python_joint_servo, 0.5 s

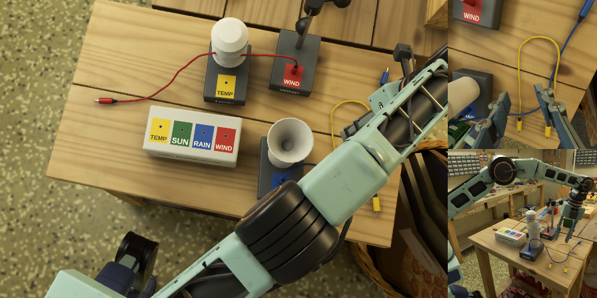R joints 27 54 8 54 -1 85 -66, 583 -211 103, -18 16 -97, 69 -68 -24, 43. Torso joints 312. Base. Camera 255 -83 1025, 19 10 -98, 46 -89 0
arm.servo_j([0.463, 0.943, 0.133, 0.949, -0.024, 1.479, -1.161])
arm.gripper.move(0.043)
torso.move(0.312)
base.move(0.000, 0.000, 0.000)

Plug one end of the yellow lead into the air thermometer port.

arm.servo_j([0.273, 1.114, -0.108, 0.758, -0.297, 1.670, -0.886])
arm.gripper.move(0.044)
